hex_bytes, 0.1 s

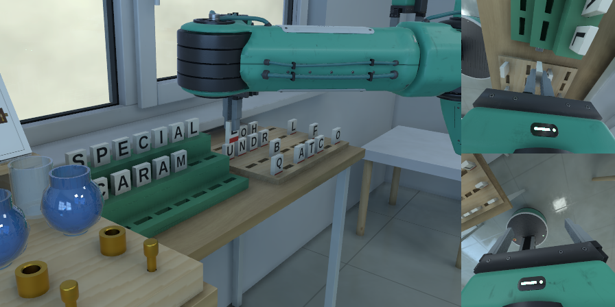R 500 103 1350, 0 100 0, 78 0 63, 110. L 8 276 1027, 0 100 1, -79 0 61, 11. Base. Camera 369, 1 32 95, 100 -2 0

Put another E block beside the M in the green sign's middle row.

7FF7FC7FF80080080000093A7FA807800800800FFF800800800
